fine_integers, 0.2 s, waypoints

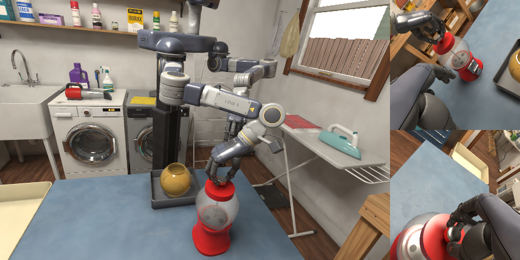R 532 -444 1086, 0 0 -100, -74 -67 0, 19, tips 9 28 123, 24 61 125, 5 63 125, -9 40 61, -21 39 55. L 431 -201 1110, -1 0 -100, -38 93 0, 96, tips 15 13 123, 24 -106 124, 6 -106 125, -10 -40 66, -21 -39 60. Base. Camera 715 -890 1468, -50 75 -43, 81 58 9
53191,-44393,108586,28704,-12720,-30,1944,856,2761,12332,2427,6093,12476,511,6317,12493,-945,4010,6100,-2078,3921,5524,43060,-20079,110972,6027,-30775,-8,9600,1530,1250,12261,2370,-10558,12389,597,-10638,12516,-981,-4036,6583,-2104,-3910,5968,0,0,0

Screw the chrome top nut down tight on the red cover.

53021,-44344,108501,28606,-12928,-36,444,2080,5950,11019,2084,4518,11884,490,4518,11694,-947,4014,5875,-2075,3900,5442,43005,-20062,111021,6027,-30786,-1,9600,1528,1279,12278,2375,-10562,12387,590,-10699,12507,-986,-4027,6571,-2159,-3917,5912,-2,7,3
